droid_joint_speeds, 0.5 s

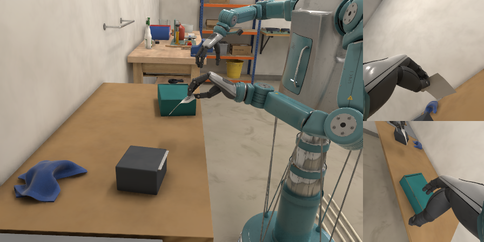R joints 81 79 -87 126 72 -48 17, 415 -275 1043, 1 0 -100, 82 57 0, 83, tips 15 -2 124, 21 96 126, 4 96 126. L joints 14 35 -50 119 -64 -56 87, 495 155 1035, 87 0 -50, -50 0 -87, 0, tips 15 -41 123, 21 -51 125, 4 -54 124. Torso joints 388. Base. Camera 510 1062 1331, 2 -92 -40, -100 -3 2

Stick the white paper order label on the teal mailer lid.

[0.00, 0.01, 0.00, 0.01, 0.00, 0.00, 0.01, 0.13, 0.000, 0.000, 0.000, 0.000, 0.000, 0.000, 0.000, 0.000, 0.000, -0.01, 0.00, 0.00, 0.01, 0.00, 0.00, 0.00, 1.00, 0.000, 0.000, 0.000, 0.000, 0.000, 0.000, 0.000, 0.000, 0.000, 0.000, 0.012, -0.306, 0.144]
